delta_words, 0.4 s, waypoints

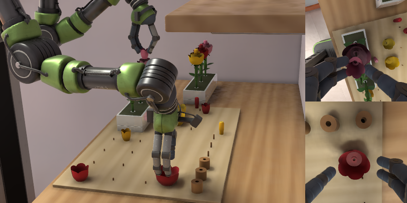R 18 477 952, -1 100 0, -26 0 -97, 66, tips 0 -42 146, 12 41 146, -12 41 146. L -39 310 1493, 0 100 0, 83 0 -56, 23, tips 0 21 145, 12 -20 146, -12 -19 147. Base. Camera 546, -1 32 95, 100 4 0

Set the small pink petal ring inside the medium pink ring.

R right 0 close 1i500500500m500500500 L right 3 down 14 away 2 tipaway 0 close 15t500496499i500501500m500503499 B500500500
